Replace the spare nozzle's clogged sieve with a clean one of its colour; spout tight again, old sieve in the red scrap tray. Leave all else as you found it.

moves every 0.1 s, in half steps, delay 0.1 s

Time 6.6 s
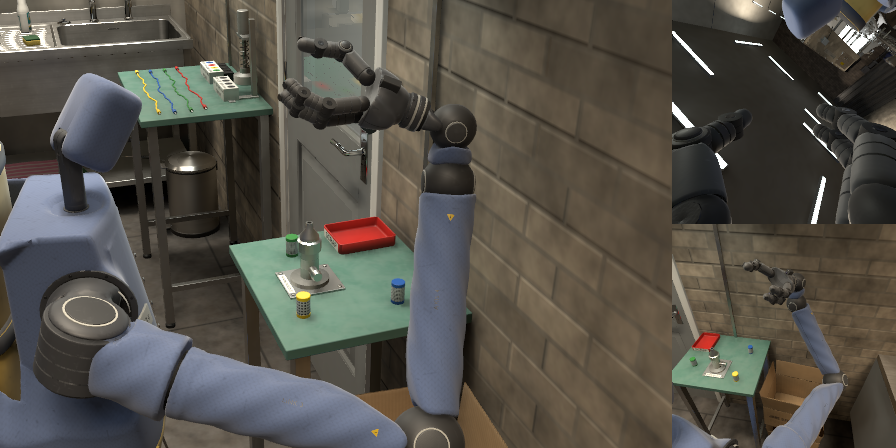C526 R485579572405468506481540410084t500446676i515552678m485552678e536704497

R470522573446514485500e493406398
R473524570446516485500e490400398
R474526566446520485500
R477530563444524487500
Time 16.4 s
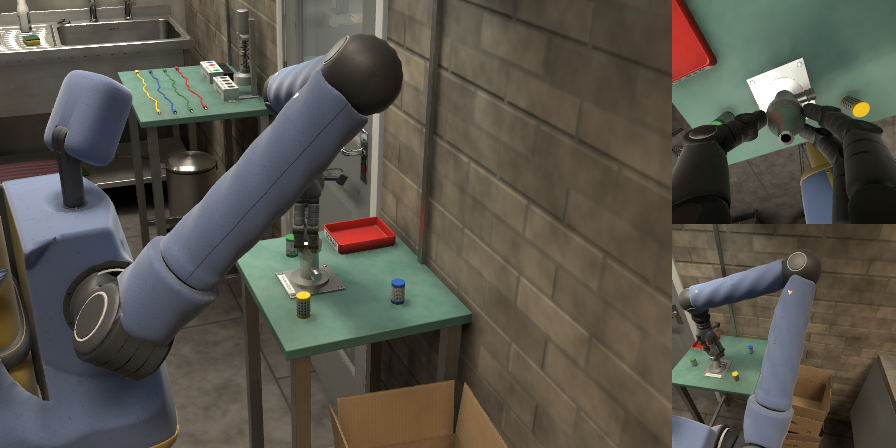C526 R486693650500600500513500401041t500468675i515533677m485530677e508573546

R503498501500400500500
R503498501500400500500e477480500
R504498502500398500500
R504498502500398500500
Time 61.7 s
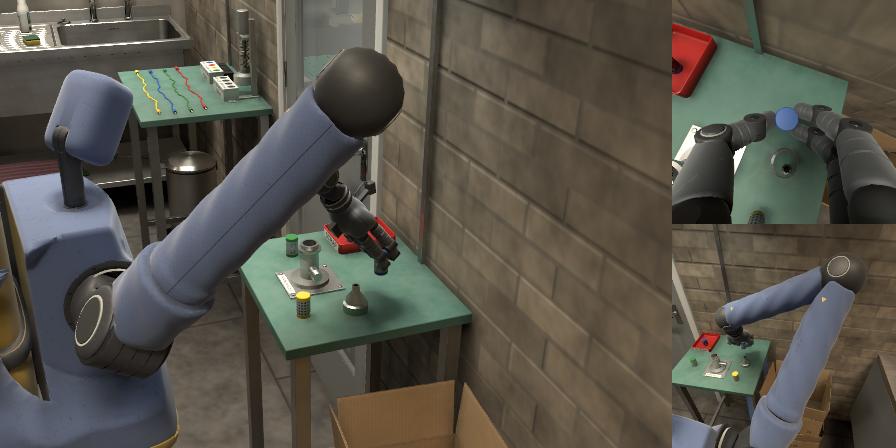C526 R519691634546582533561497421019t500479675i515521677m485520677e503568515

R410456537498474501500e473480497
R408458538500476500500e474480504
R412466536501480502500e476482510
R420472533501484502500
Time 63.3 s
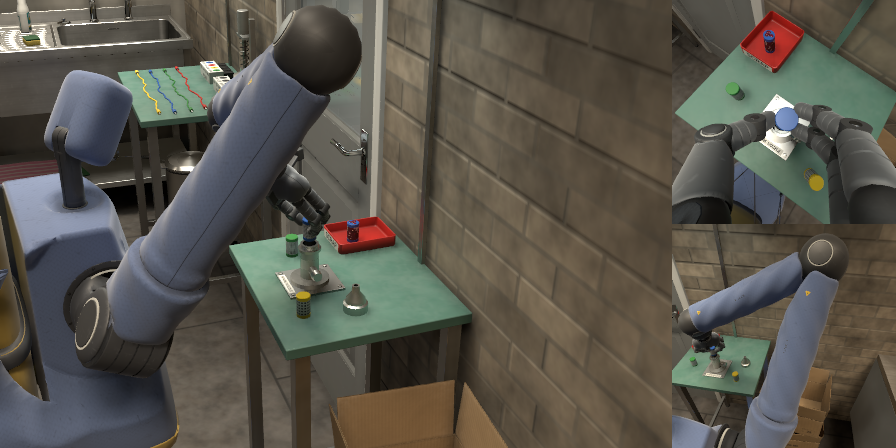C526 R486683648534585539579496439019t500479675i515521677m485520677e492559528

R497512502494500501500t500524490i500479492
R498510501
hold
hold
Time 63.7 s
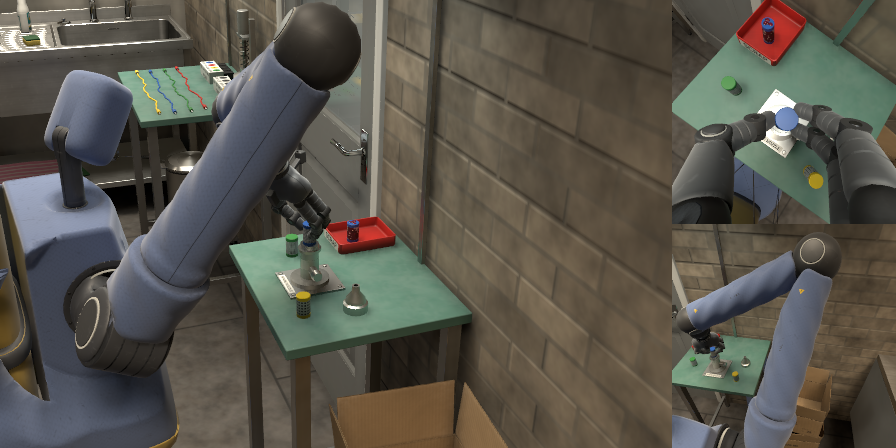C526 R486685649533587536579495439019t500479675i515521677m485520677e492559530

R497510499
R497518499
R498520501
R498520501
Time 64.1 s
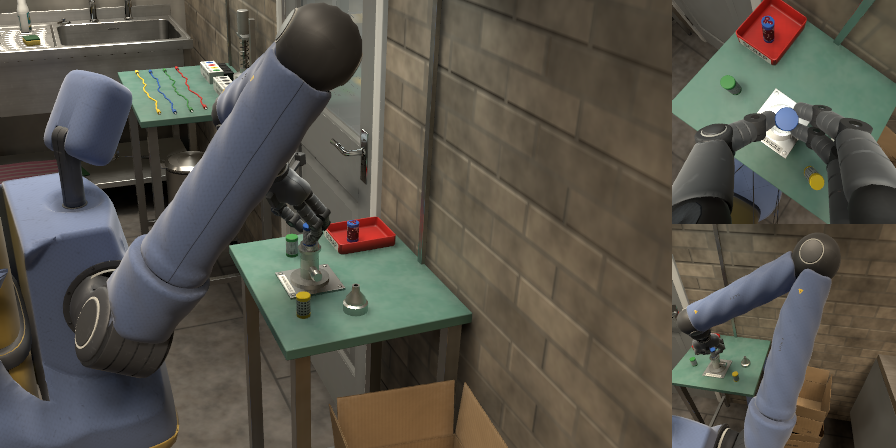C526 R486687649534587536579495439019t500479675i515521677m485520677e493560531

R498518501
hold
hold
hold
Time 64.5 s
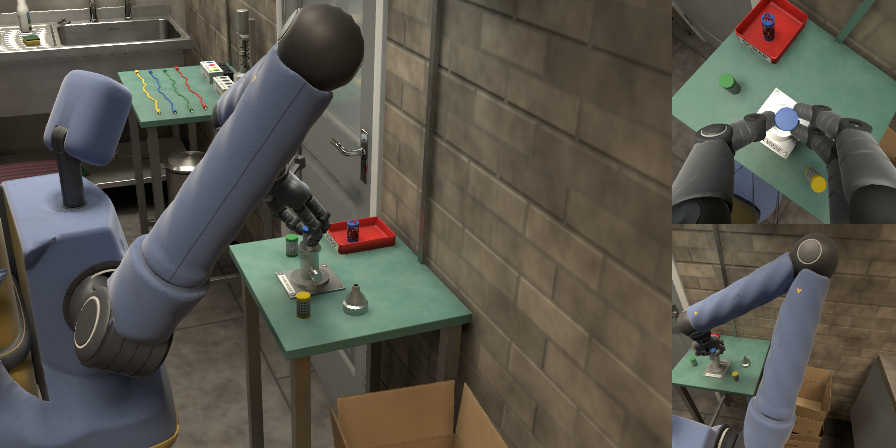C526 R486688649534587536579495439019t500479675i515521677m485520677e494560532

R498506501t500512496i500489497m500490497
R498504501498498501500t500500499i500499500m500499500
R498500501496498505500t500499500i500501500m500501500
R499496503492500510500t500498500i500503500m500503500
R499486503485502514500t500497500i500504500m500504500
R499476503478502518500t500493500i500507500m500507500e503502501
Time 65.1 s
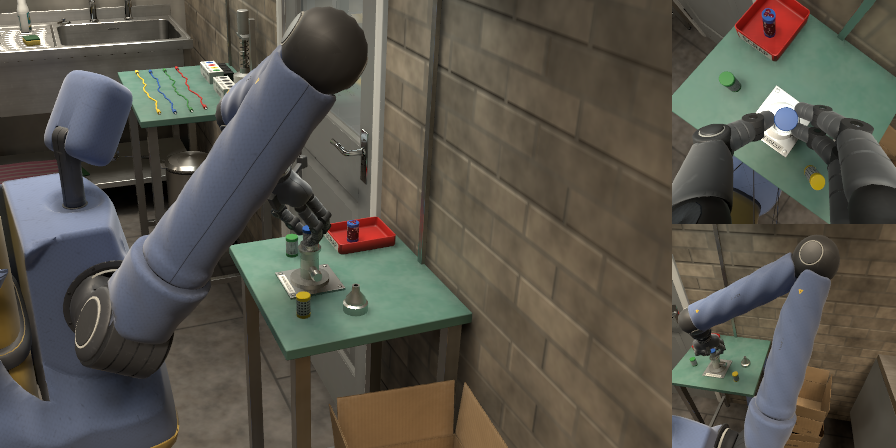C526 R486688649529590532580496440024t500476676i515524677m485522677e495561532

R499464505475500521500t500492501m500507501e500500504
R502458503475500524500t500494501e502500508
R516466495475500524500i500502501
R528478488475498521500
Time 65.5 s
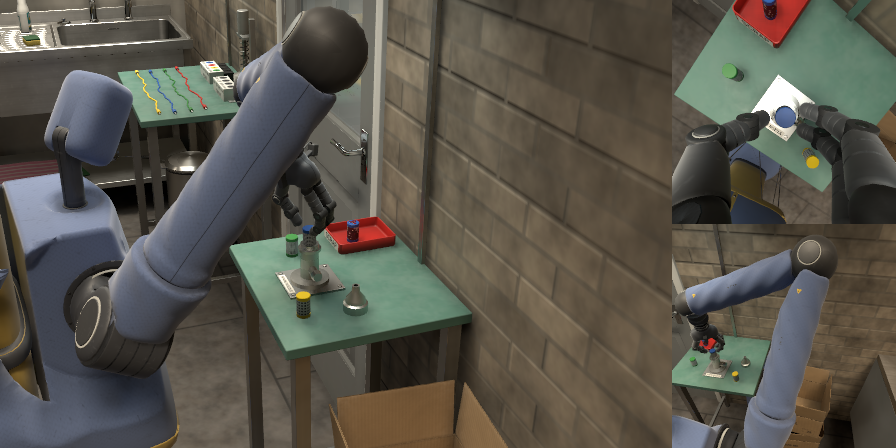C526 R486681649514598515580498440038t500468676i515530677m485529678e496561533

R534490482479498519500m500501500
R532500483481500516500
R519512489489500509500
R503520498495500503500
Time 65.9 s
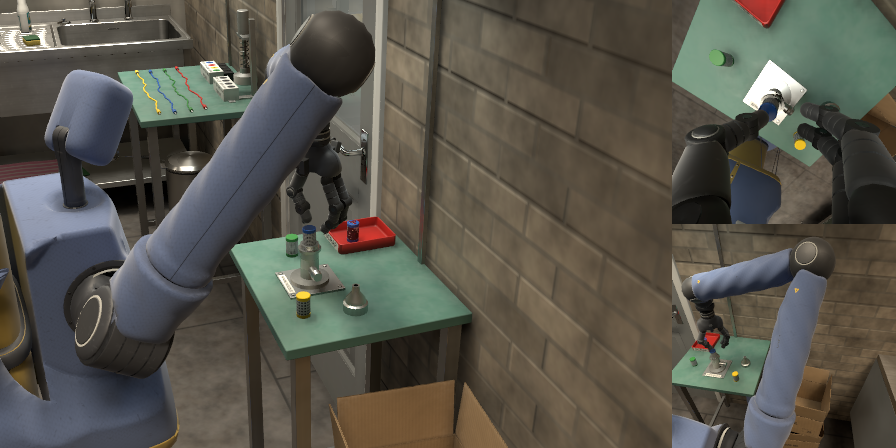C526 R493680645500600501580501441039t500468677i515531678m485530678e498563536

R496522500
R496526500
R499536498
R499538498
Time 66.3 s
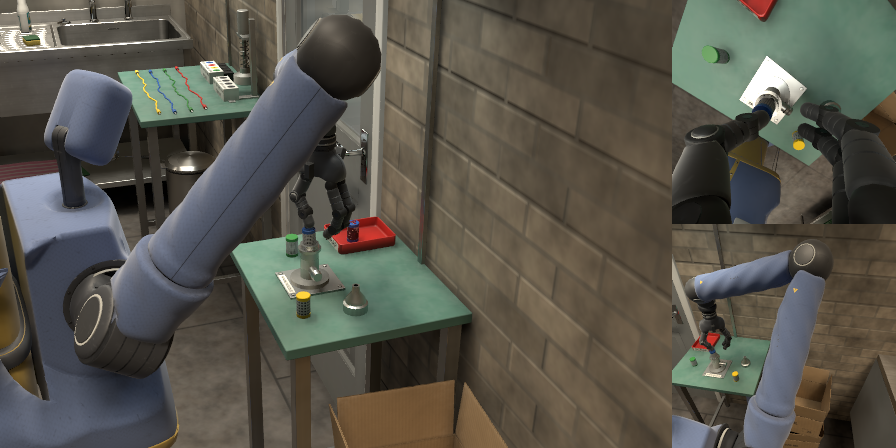C526 R493683645498600501581502441039t500469676i515531678m485530678e501566536

R499534498e505506516
R497530499t500499502
hold
Rt500497503
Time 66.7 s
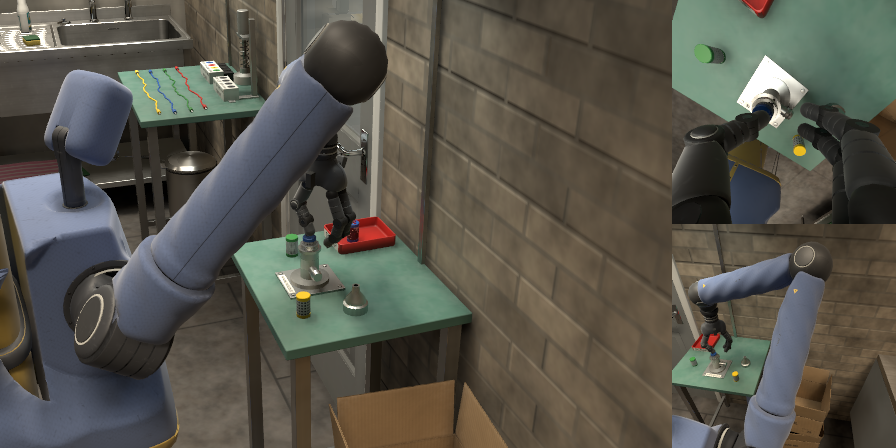C526 R493687645498600502581503441037t500471675i515531678m485530678e503567537

Rt500495503
hold
R497518499t500490503i500504500m500504500
R497504499t500479502i500512500m500513500
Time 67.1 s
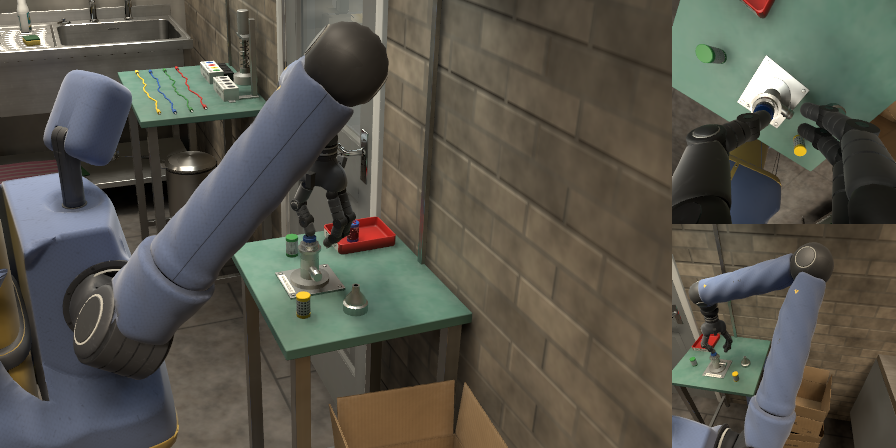C526 R493687645497600502581503441037t500471676i515531678m485530678e503567536

R499490498t500475502i500512500
R504474491497498495500t500476501i500509500
R511464480497494495500t500493499
R525474460498486497500t500505499
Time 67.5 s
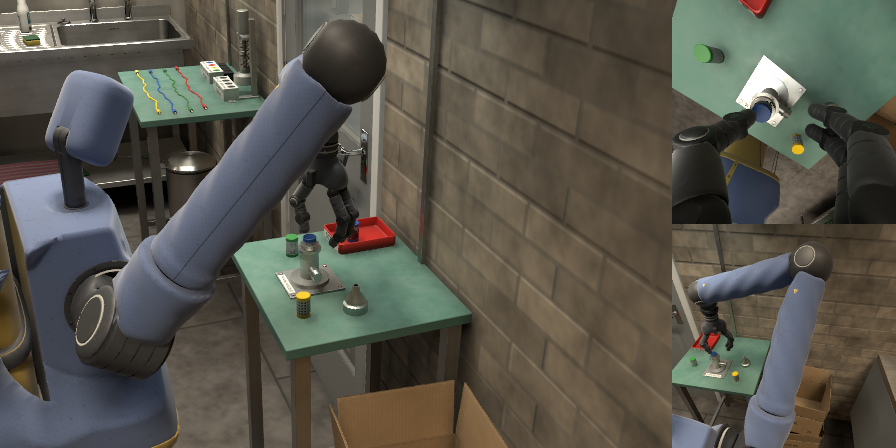C526 R495684643499600500581501442073t500446678i515542678m485542678e500564534

R539496444498478497500t500509499
R549514437498470497500e499500447
R549524437498466497500e501502451
R541530443498466497500e518516455
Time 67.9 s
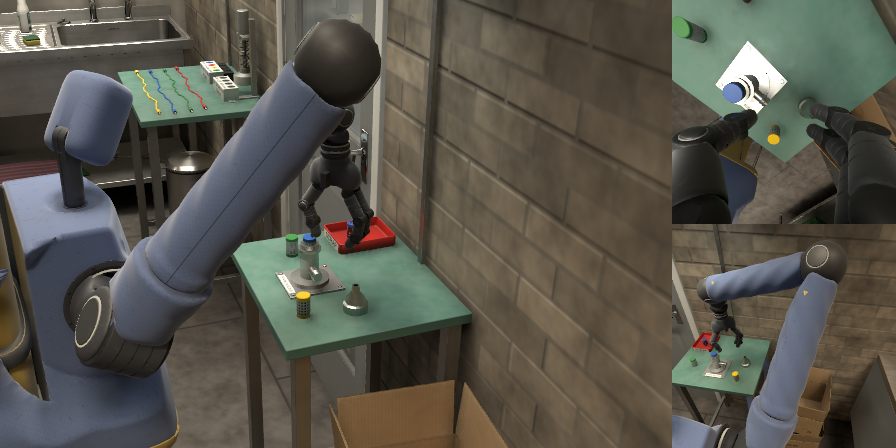C526 R504684631501600500591499458066t500454676i515543678m485543678e499564523

R534536452498470497500e542538461
R525542467499478498500e546540475
R516544476499486498500e533530490
R506534490
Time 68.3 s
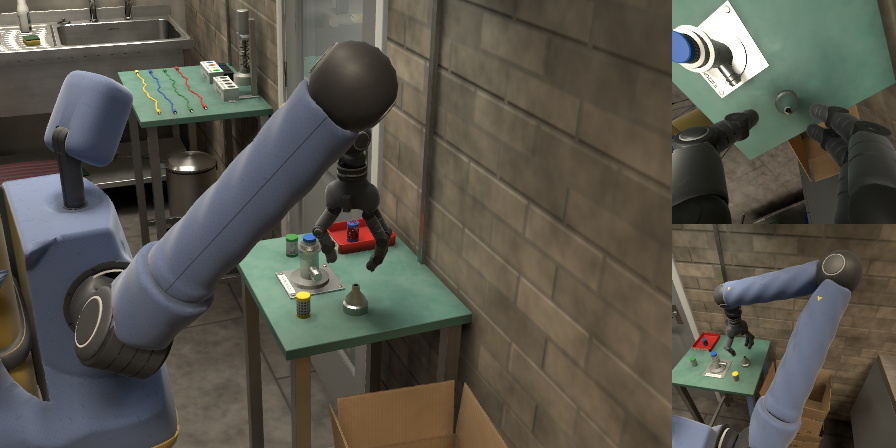C526 R511693621502600500597498476066t500455676i515543678m485543678e507571517

R498524497499498498500
R497512499
hold
hold
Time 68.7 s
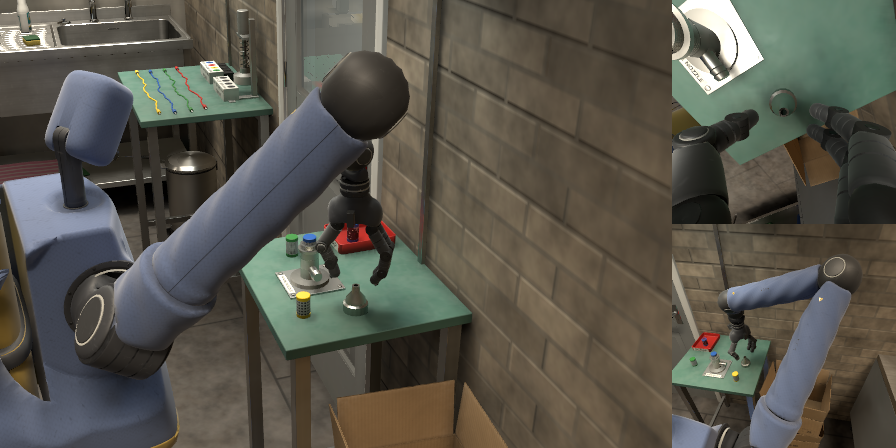C526 R512698620503600499598497478066t500455676i515543678m485543678e508572517

hold
R498512501
R497528502
R497546502
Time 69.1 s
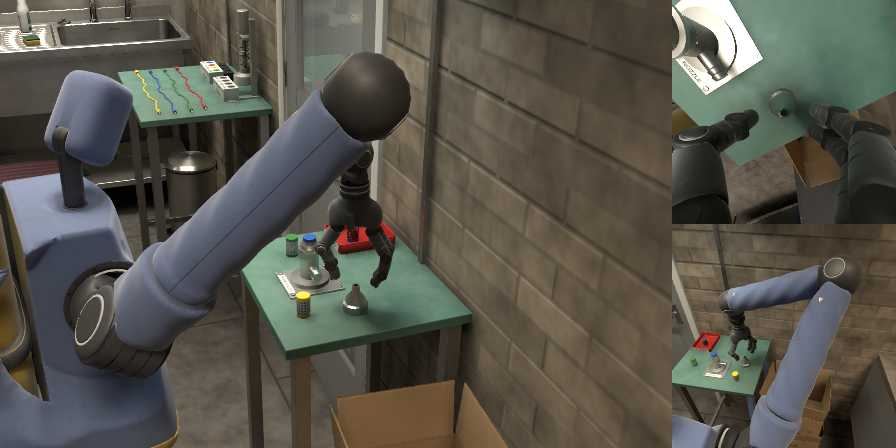C526 R512700620503600499597497478066t500455676i515543678m485543678e509573518

R498554501
R497552499e525524515
R496544500e520518514
R496530500
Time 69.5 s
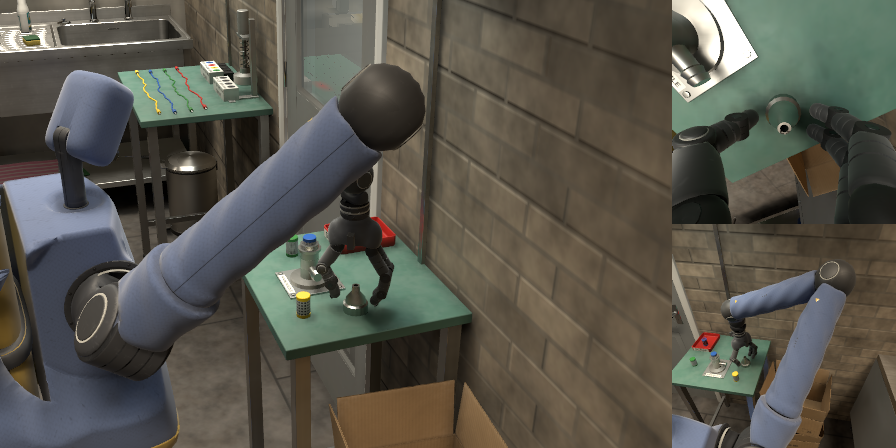C526 R512711620503600499597497478066t500455676i515543678m485543678e514578521

R498520501
R498508501
hold
hold
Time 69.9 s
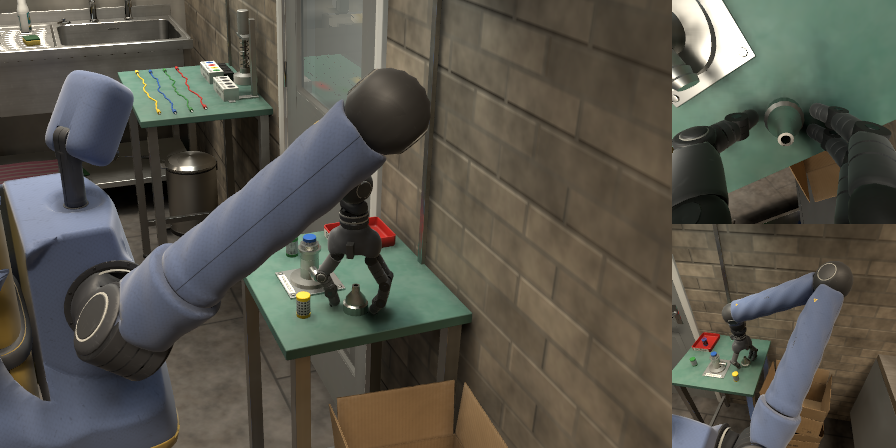C526 R512715620503600499597497478066t500455676i515543678m485543678e516580523

R497498499
Rt500504500i500496500m500496500
Rt500512500i500488500m500488500
Rt500512500i500488500
Rt500512500i500488500m500488500
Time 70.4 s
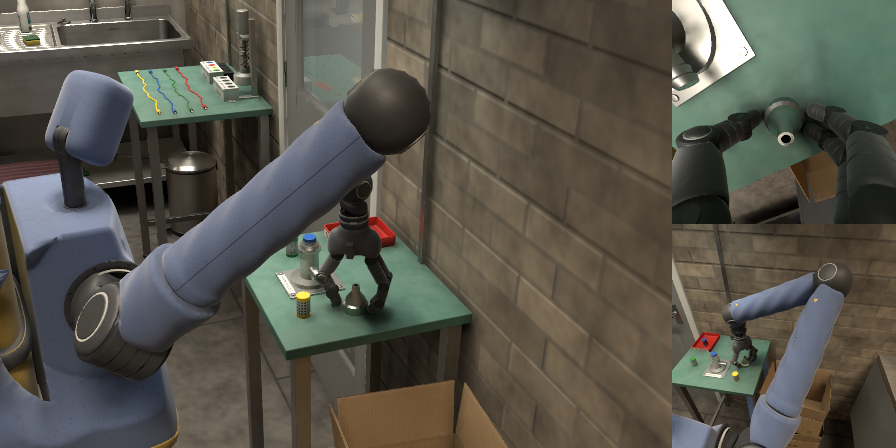C526 R512715620503600499597497478048t500464677i515534678m485534678e516580523

Rt500504499i500497499m500498500
Rt500518494i500486496m500488497
Rt500533486i500475491m500477492
Rt500540482i500469488m500470489
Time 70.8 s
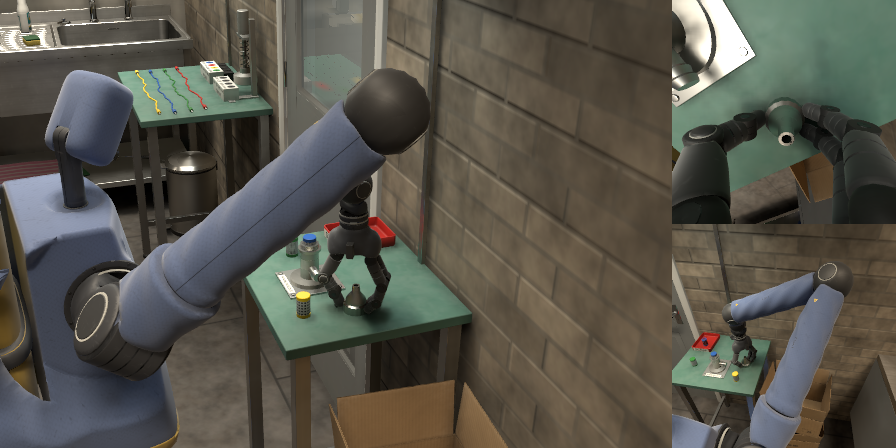C526 R512715620503600499597497478042t500467676i515532678m485531678e517580523

R497494502t500538483
R497484502t500539482i500466487m500468488
R497470502500498500500
R491450508500496500500
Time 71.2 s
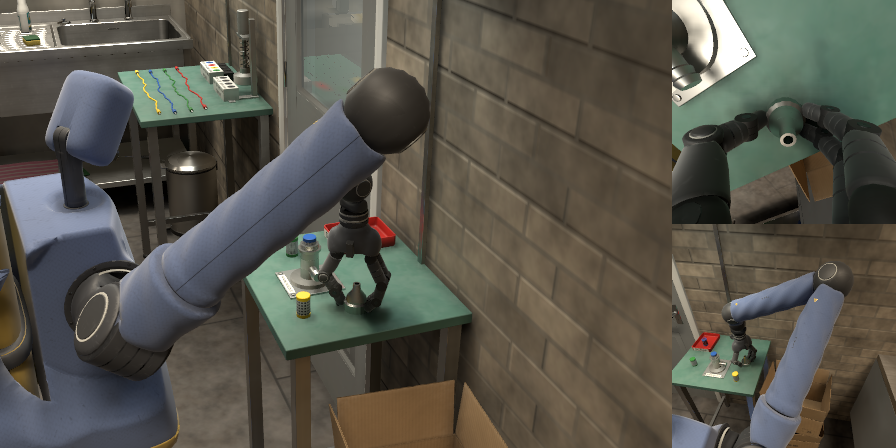C526 R512713620503600499598497478041t500468675i515532678m485531678e515579522

R482434517500490500500
R473428530500482500500e463464508
R465430539500474500500
R461436544500468500500
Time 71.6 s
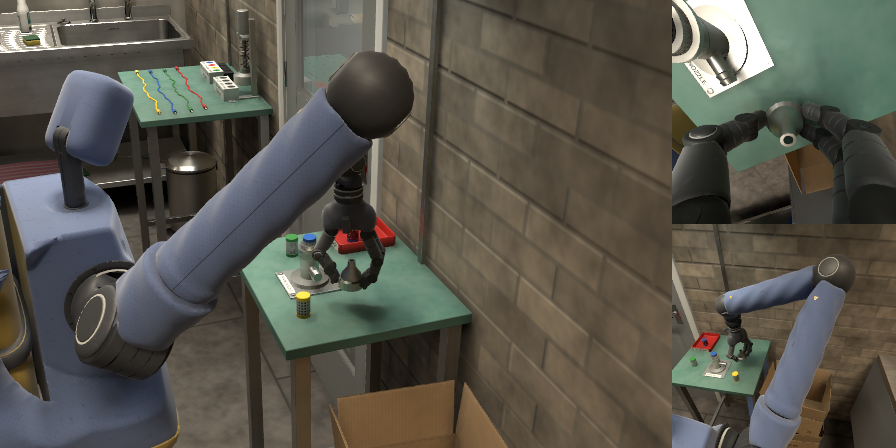C526 R507699626503600500600497491041t500468675i515532678m485531678e508571523

R461444544500466500500
R461450544500466500500
R459454545500466500500
R459456545500468500500e467476531
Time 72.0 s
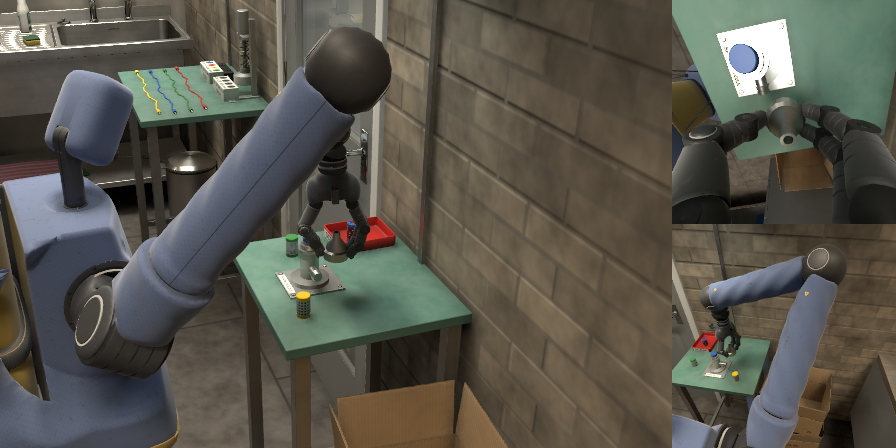C526 R499688635503600501599496517041t500468675i515532678m485531678e501565529

R457458546500470500500e466476534
R457464546500474500500e474482534
R460474542500480500500e481490534
R466492536500486500500e491498533
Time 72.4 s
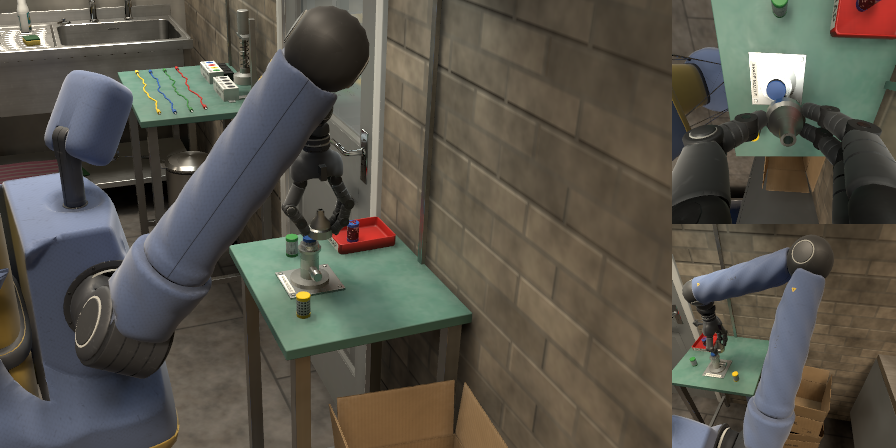C526 R490681645504600501593496535041t500468675i515532678m485531678e494561537

R473506530501492502500e501504530
R484514516
R492516507500498500500
hold
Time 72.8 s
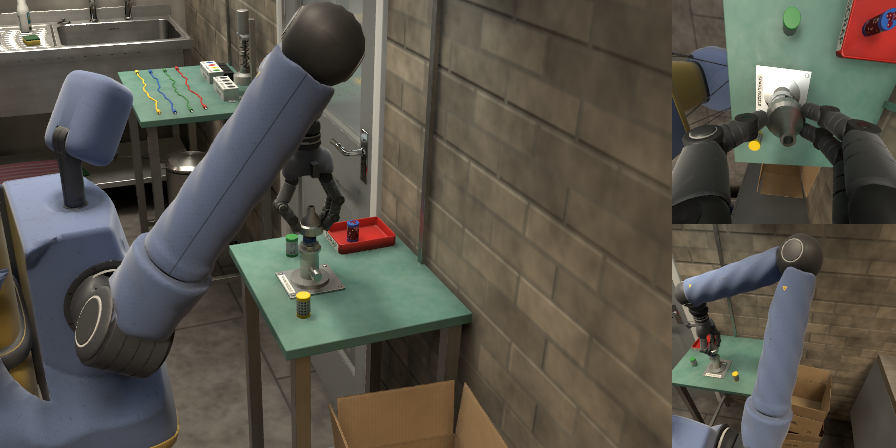C526 R487684649503600501592497539041t500468675i515532678m485531678e494561541

R496500500
hold
hold
R497506502502500499500
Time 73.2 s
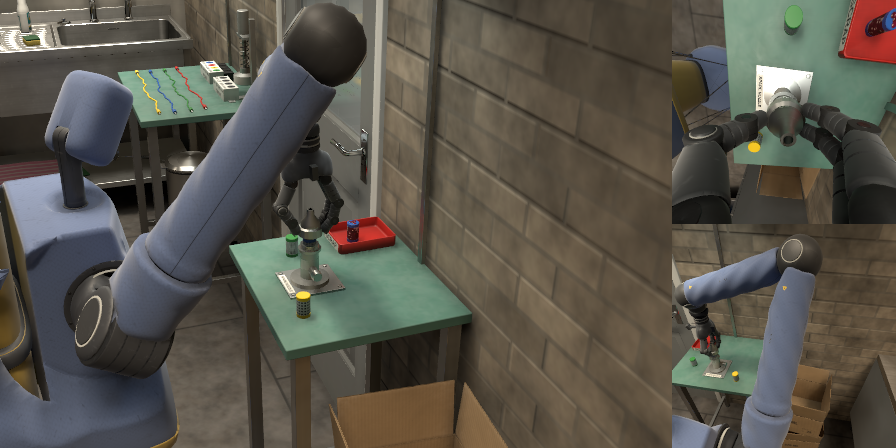C526 R487685649503600501592497539041t500468675i515532678m485531678e495562542

R494516501501500497500
R496520500
R496520500
R497520499
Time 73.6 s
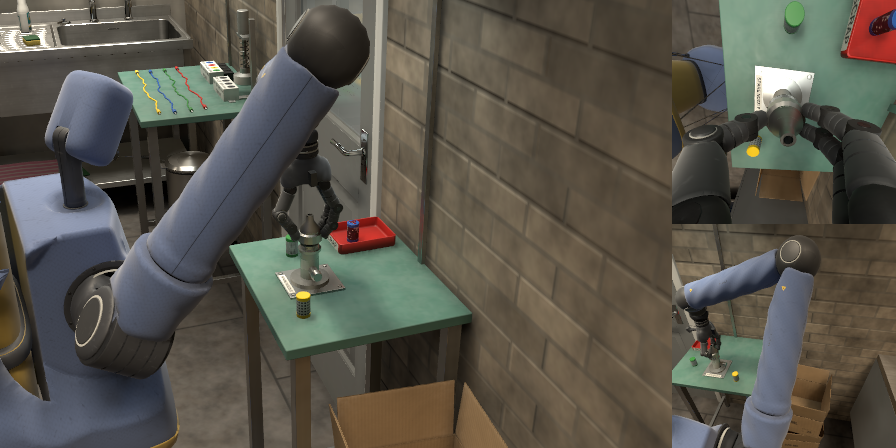C526 R486689649504600501592496539041t500468675i515532678m485531678e496563544

R497516499
hold
R497500499
hold
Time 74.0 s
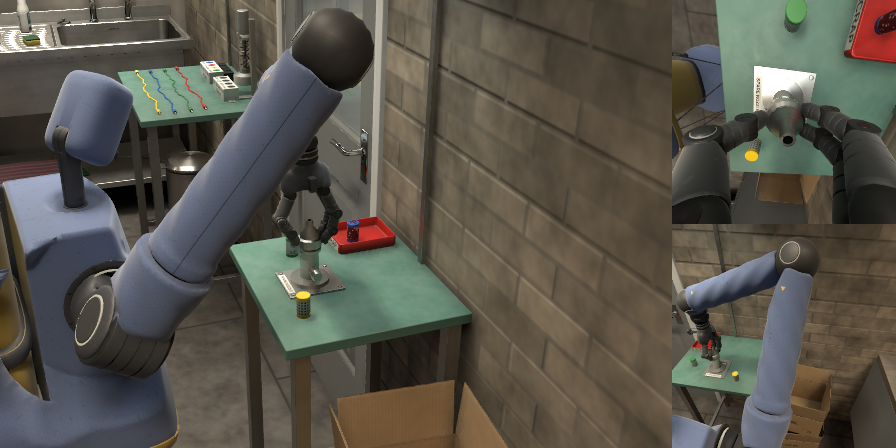C526 R486691649504600501592495540040t500468675i515532678m485531677e498564545

hold
R498502501500522500500
R498502501500548500500
R497502502500572500500e513510513
R498502504499590498500
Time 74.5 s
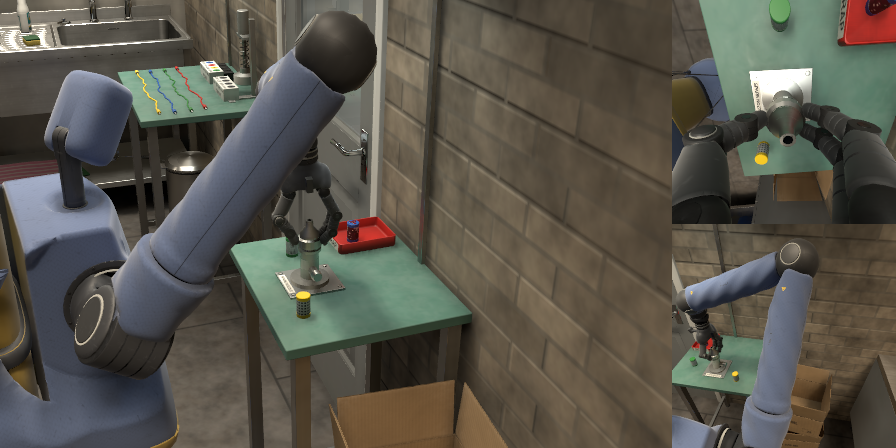C526 R486691649504600500599496509040t500468675i515532678m485531677e499565546

R498502504499600498500
R499502503500604500500e524524514
R499502503500604500500t500538484m500467488
R499502503499604498500
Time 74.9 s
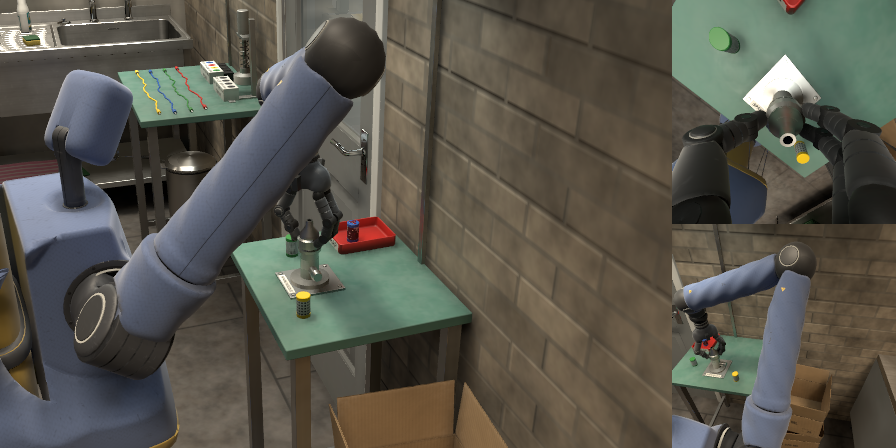C526 R486691650503600497579496439040t500468675i515532678m485531677e503569549

R501502502499604498500e529528511
R501502502499604498500
R501502502500604500500e532528502
R501500502500602500500
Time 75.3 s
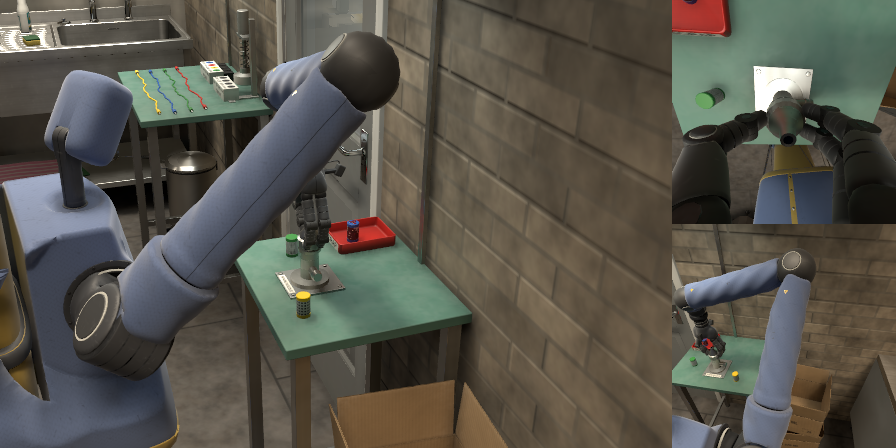C526 R487692650500600495515495401040t500468675i515531678m485531677e509574550

R501500502499600498500
R501502502499600498500e530532496
R500500500499598498500
R502500499500600500500
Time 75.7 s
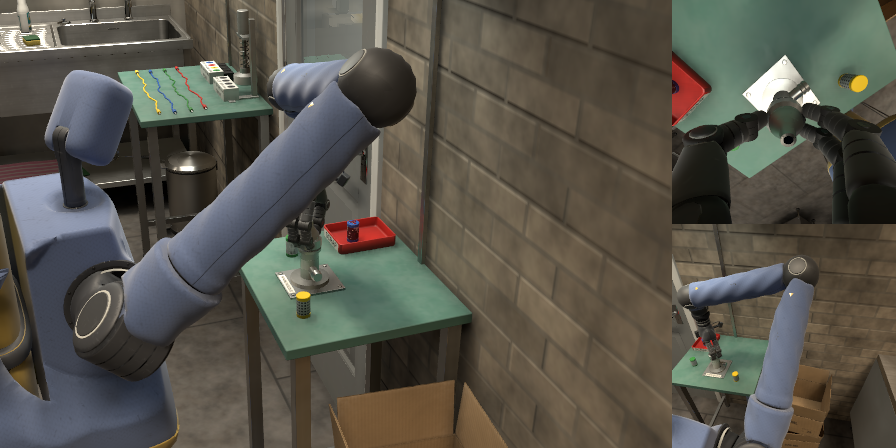C526 R487692650497600497445495417040t500468675i515531678m485531677e515581548

R500502500500600500500e531530489
R500500500500596500500
R499500498497596499500
R499500498498594501500e524528490
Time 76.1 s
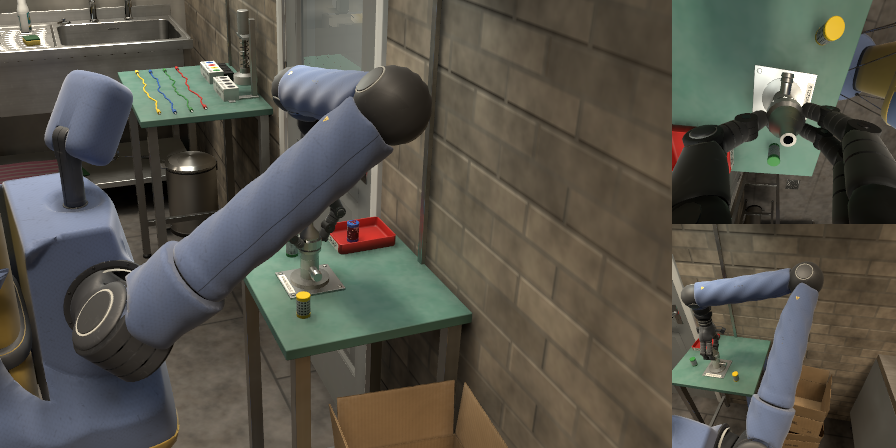C526 R488692649495600499404495474040t500468675i515532678m485531677e521586546

R499500498500594500500
R499500498500596500500e519524489
R497500499500594500500
R497500499500596500500
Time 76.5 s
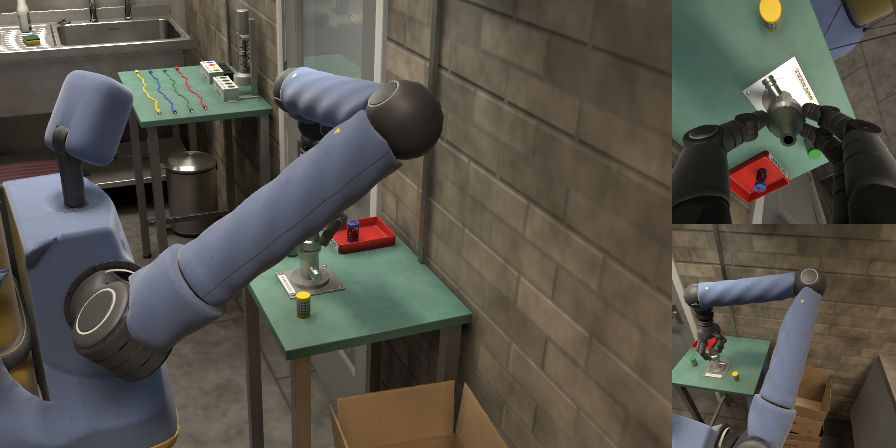C526 R488692649496600503409495542040t500468675i515532678m485531677e525591544

R497500499500594500500e514518496
R497500499500594500500
R496500500500596500500e510514501
R496500500498596501500
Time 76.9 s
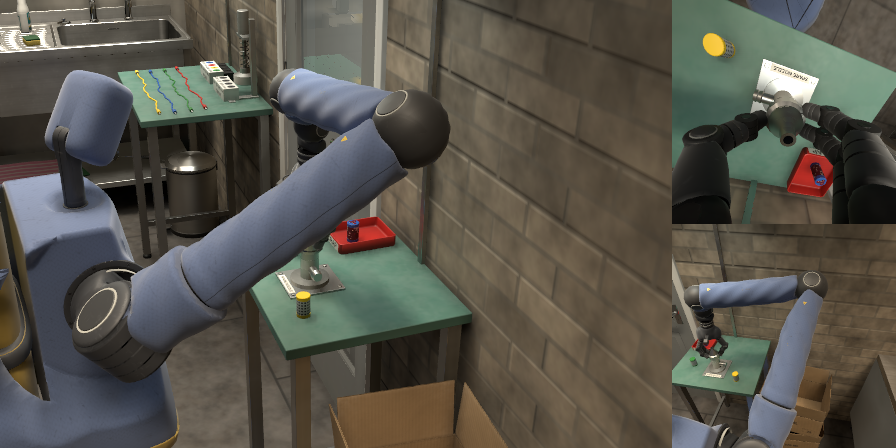C526 R487692649498600505450495586040t500468675i515532678m485531677e527593544

R496500500500594500500e492490502
R496500500500590500500e482474497
R496500500500588500500e484480500
R496500500500580500500e477472500
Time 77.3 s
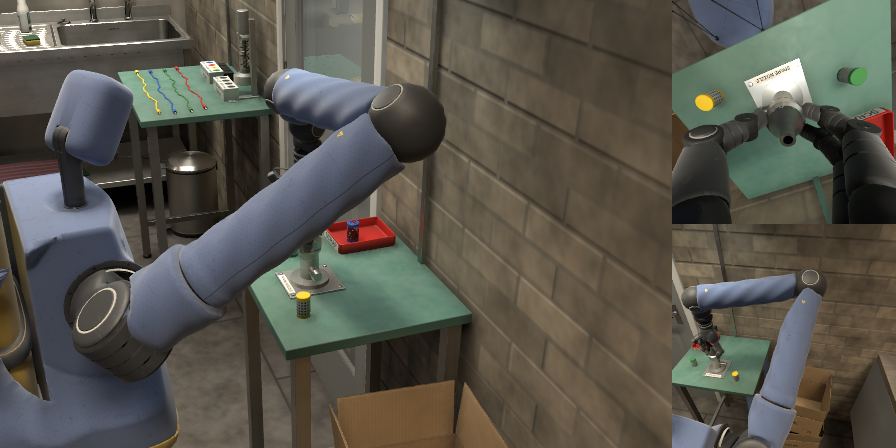C526 R487692649501600505517495598040t500468675i515531678m485531677e525591544

R496500500500566500500e479476500
R496500500500538500500
hold
hold
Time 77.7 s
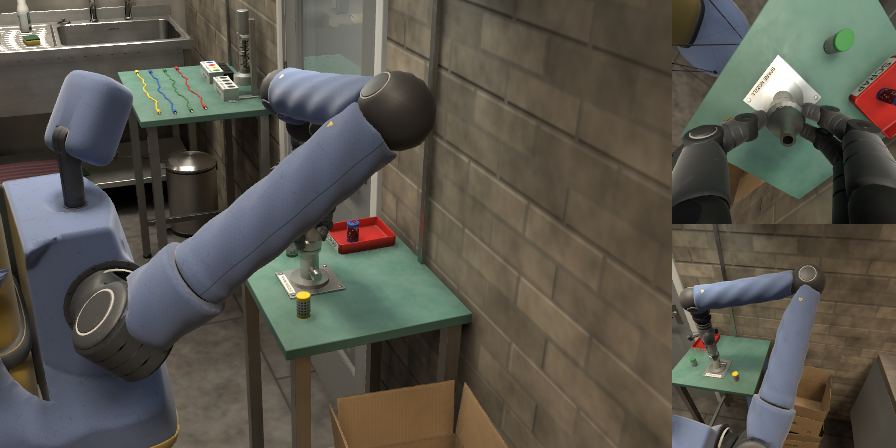C526 R487692649503600504554495584040t500468675i515532678m485531677e522587545

hold
R497496502500500500500
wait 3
R497500499t500524492i500479494m500479493
R497502499499498498500t500504499i500496499m500496499
R497502499499496498500t500499500i500501500m500501500
R497502499500494500500t500498500i500502500m500502500
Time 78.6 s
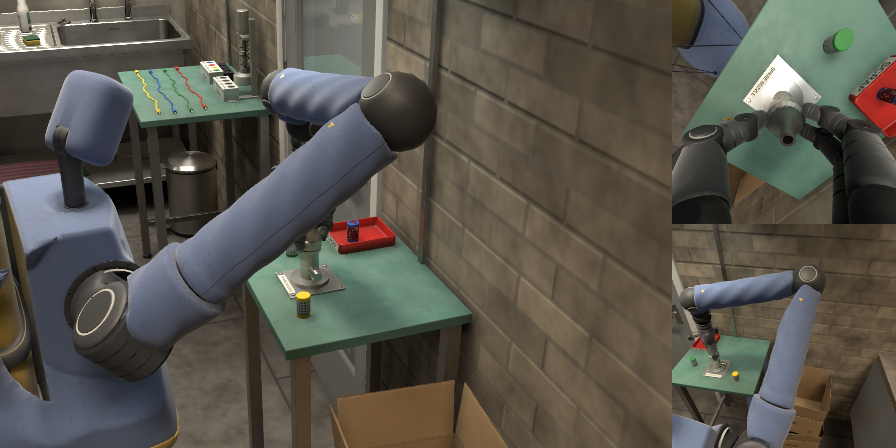C526 R487692649503600504553495585043t500467676i515533678m485532678e522586545

R497502499500482500500t500497500i500503500m500503500
R498500501500466500500t500495500i500504500m500505500
R498498501498440501500t500494501i500505500m500506500e498496492
R501498502498418501500t500496501i500503500m500504500
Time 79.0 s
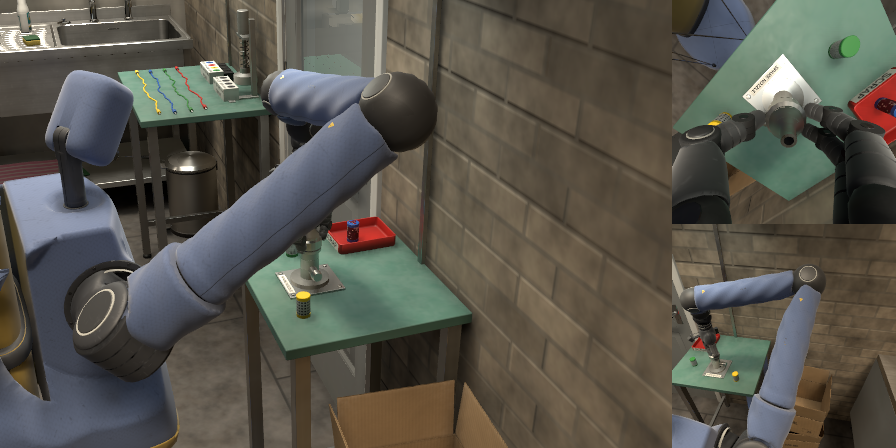C526 R487692649502600504536495593051t500463676i515537678m485536678e521586544

R499496503496408500500e490488499
R499496503496406500500
R498496504495406499500e482480506
R498498501496406498500
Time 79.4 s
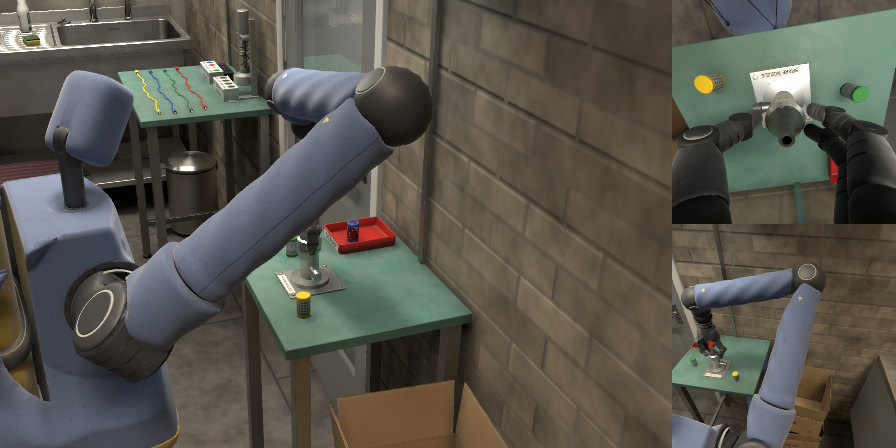C526 R487692649499600502469498595057t500460676i515539678m485539678e518583545

R498496504497406499500e480478505
R499496503499404498500
R498498501499402498500
R496498500500400500500e483482498
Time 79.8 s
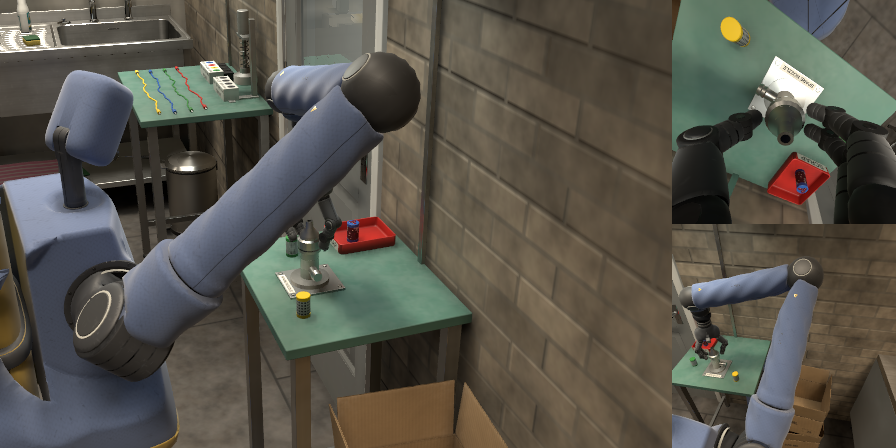C526 R487692649500600500414500551057t500460676i515539678m485539678e514579546

R497498502500402500500
R497498502500402500500e482482497
R498498501500402500500
R498496501500402500500e482482497
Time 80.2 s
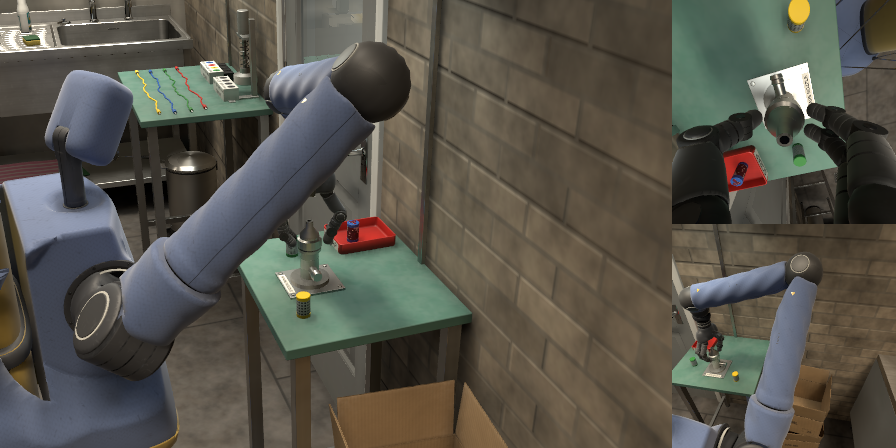C526 R487692649500600500402500480057t500460676i515539678m485539678e510574545

R498498501500402500500
R497498502500402500500e480482498
R497498502500402500500
R496498500500402500500e480482498
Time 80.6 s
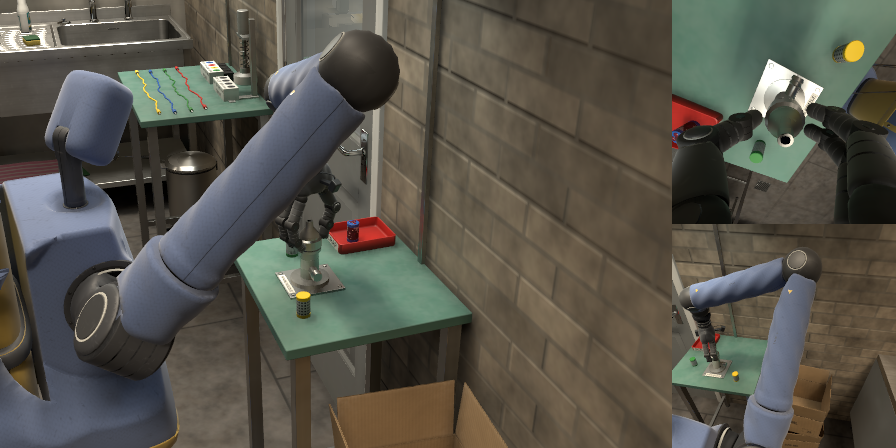C526 R487692649500600500441500419057t500460676i515539678m485539678e505570545

R496498500500402500500
R498498501500402500500e478482499
R498498501500402500500
R497498499500402500500e477482497
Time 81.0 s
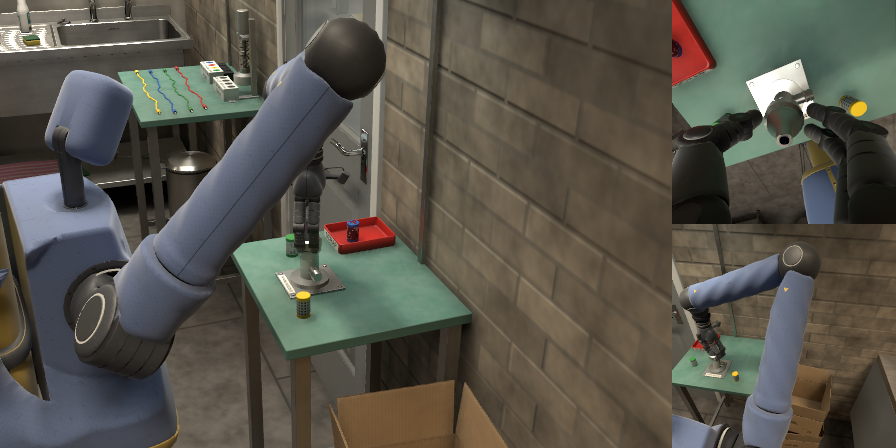C526 R487692649500600500510500401057t500460676i515539678m485539678e500566545

R496498500501400502500
R497498502501402502500e477482500
R498498501500402500500
R497498499500402500500
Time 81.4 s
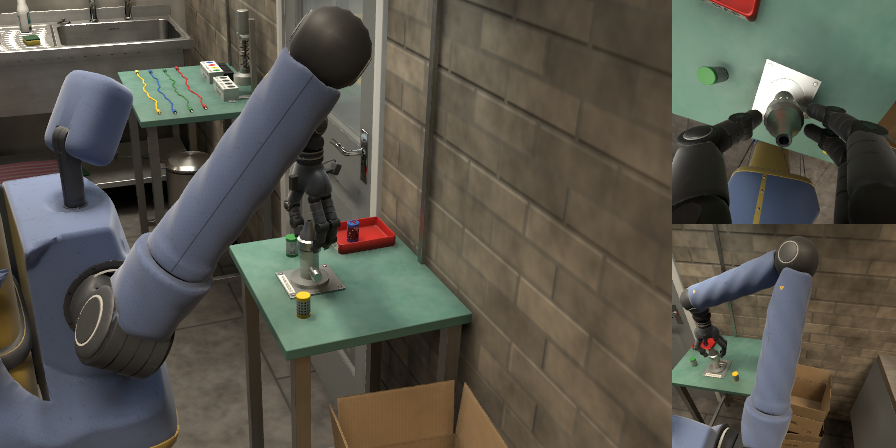C526 R487692649500600500575500433057t500460676i515539678m485539678e494561545

R496498500500402500500e473484502
R497498499500402500500
R497496499500402500500
R497498499500408500500e473484505
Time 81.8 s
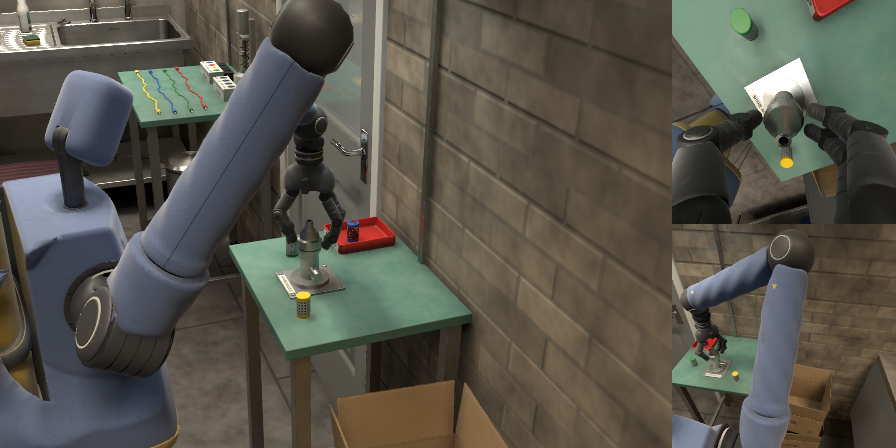C526 R487692649500600500600500501057t500460676i515539678m485539678e488558546

R498500501500422500500
R498498501500444500500
R498498501500470500500
hold
